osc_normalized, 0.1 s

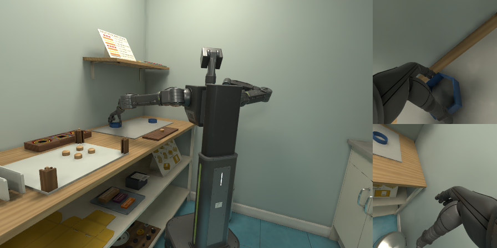R 406 -287 226, 0 0 -100, 100 0 0, 81, tips 13 -10 103, 18 89 104, 3 90 105, -11 90 102, -24 88 86. L 611 511 39, 1 1 -100, -63 -78 -1, 81, tips 12 11 103, 19 -87 105, 5 -89 105, -9 -34 55, -18 -33 50. Base. Camera -1023 626 406, 89 -40 -22, -40 -92 6

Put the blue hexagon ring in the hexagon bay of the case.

[0.000, 0.000, 0.000, 0.000, 0.000, 0.000, -1.00, 0.000, 0.000, 0.000, 0.000, 0.000, 0.000, 0.000, 0.000, 0.000, 0.000, 0.000, 0.000, 0.000, 0.000, 0.000, 0.000, 0.000, 0.000, 0.000, 0.000, 0.000, -0.92, 0.000, -0.013, 0.006, 0.000, 0.013, 0.000, 0.000, 0.019, 0.000, 0.000, 0.000, 0.000, 0.000, 0.000, 0.000, 0.000, 0.000, 0.000]
